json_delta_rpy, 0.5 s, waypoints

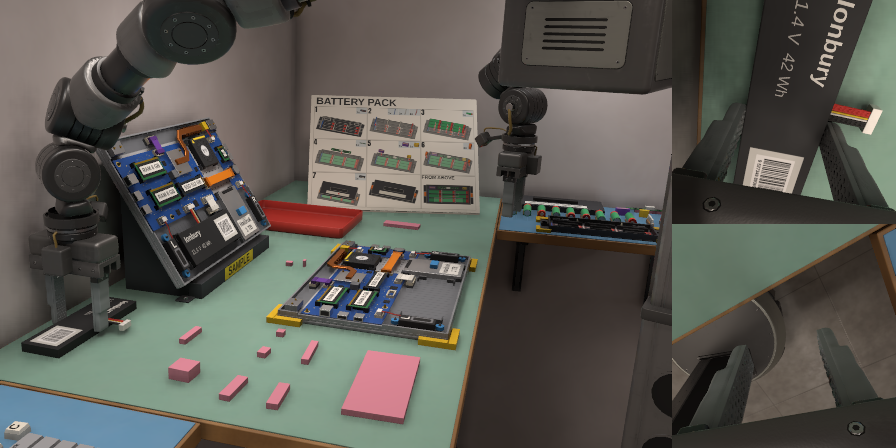R 267 -323 898, 0 0 -100, 5 -100 0, 50. L 593 471 839, 0 0 -100, -95 -30 0, 57. Base. Camera -176 976 1222, 54 -80 -27, -82 -57 3

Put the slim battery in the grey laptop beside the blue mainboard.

{"right": {"position": {"x": 0.1, "y": -0.6, "z": 0.0}, "rotation": {"roll": -0.1, "pitch": 0.2, "yaw": -0.2}}, "left": {"position": {"x": -16.5, "y": -11.4, "z": 40.0}, "rotation": {"roll": 0.0, "pitch": -0.1, "yaw": 0.0}, "grip": 0.43}}
